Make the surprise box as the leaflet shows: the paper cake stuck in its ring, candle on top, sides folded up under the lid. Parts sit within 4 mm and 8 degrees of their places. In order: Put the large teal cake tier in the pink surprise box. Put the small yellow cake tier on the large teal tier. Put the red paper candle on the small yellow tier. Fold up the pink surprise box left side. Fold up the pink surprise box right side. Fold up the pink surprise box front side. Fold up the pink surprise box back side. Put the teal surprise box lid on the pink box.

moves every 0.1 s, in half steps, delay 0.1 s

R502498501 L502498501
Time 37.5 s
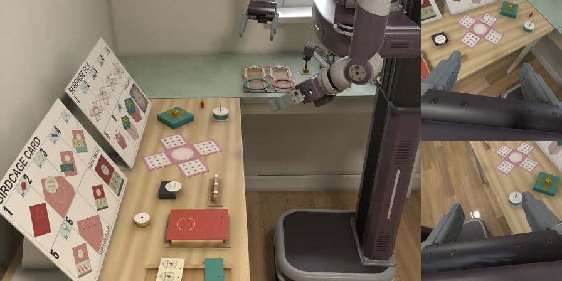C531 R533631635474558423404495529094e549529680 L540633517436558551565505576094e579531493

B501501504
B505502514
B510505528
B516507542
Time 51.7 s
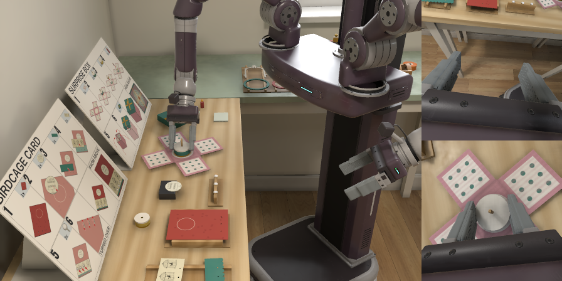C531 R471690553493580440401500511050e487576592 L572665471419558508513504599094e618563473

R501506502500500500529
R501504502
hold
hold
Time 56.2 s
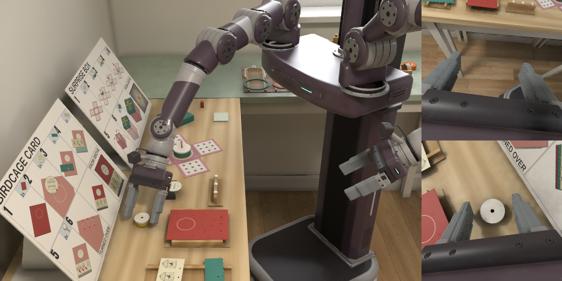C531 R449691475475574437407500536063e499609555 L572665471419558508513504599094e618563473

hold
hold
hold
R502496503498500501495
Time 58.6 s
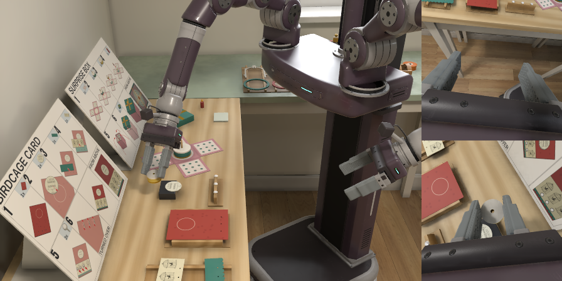C531 R456675502477573436406500534036e498576566 L572665471419558508513504599094e618563473

R532498608502496499500
R530498606502496499500
R530498609500496497500
R530498609500496497500
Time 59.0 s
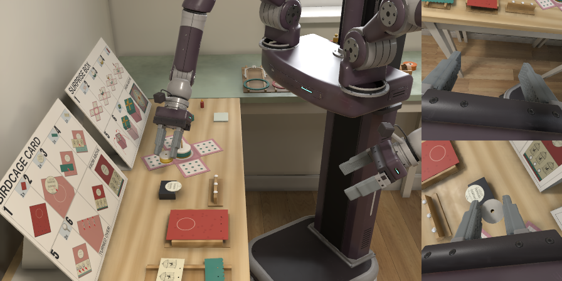C531 R462675524478574436405500532036e496569577 L572665471419558508513504599094e618563473

R532498608500496500500
R530500602500496500500
R524510584
R518516561502498499500
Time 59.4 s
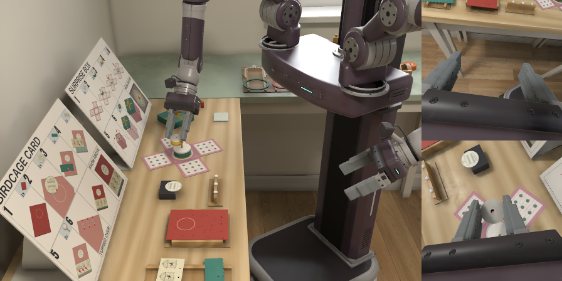C531 R469674545480574435404500529035e494565590 L572665471419558508513504599094e618563473

R510512535502498499500
hold
hold
Re473498493
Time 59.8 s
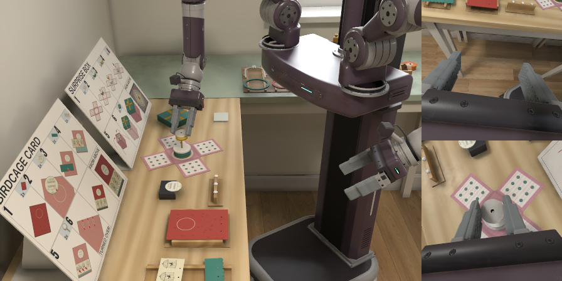C531 R471677553481574435404500528036e492566595 L572665471419558508513504599094e618563473

hold
hold
R500506503
R497510502
hold
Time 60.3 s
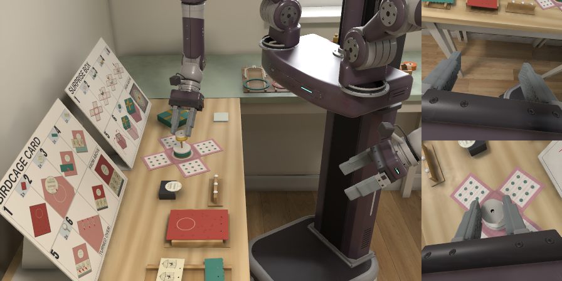C531 R471677553481574436404500528036e492567595 L572665471419558508513504599094e618563473

R500504503
R502508503
R502516503
R501522502
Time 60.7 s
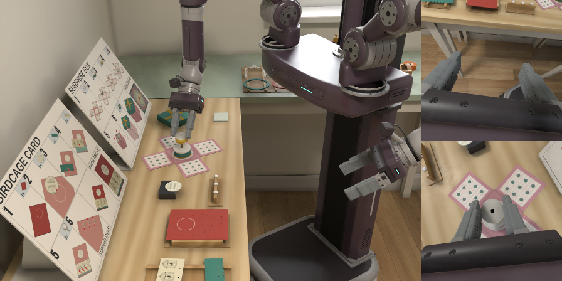C531 R471679553481574436404500528036e491568595 L572665471419558508513504599094e618563473

R501524502
R500526503
R500526503
R502516503
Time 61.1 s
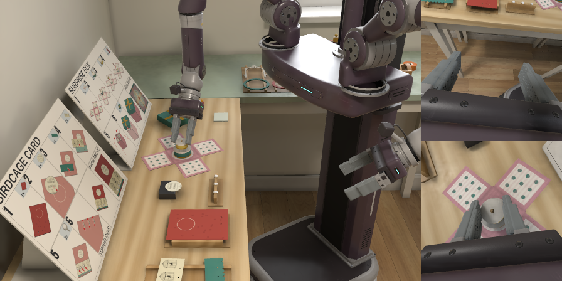C531 R470685553482574435404501528036e489573594 L572665471419558508513504599094e618563473

R502506503
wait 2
R502504503
R502500503502500499528
hold
